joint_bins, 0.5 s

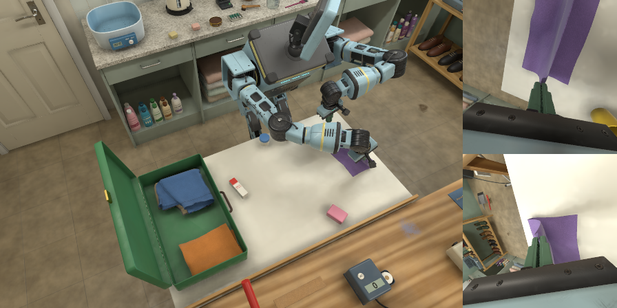R joints 120 0 -78 51 -80 76 -134, 620 98 89, -4 48 -88, 6 -87 -48, 3. L joints 139 21 -98 121 -75 93 102, 372 86 89, -2 22 -98, 7 -97 -22, 1. Torso joints 318. Base. Camera 1108 -740 1240, -54 23 -81, 43 90 -3

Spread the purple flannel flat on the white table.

121 137 121 138 122 127 123 13 116 112 121 120 114 116 141 0 128 128 128 128
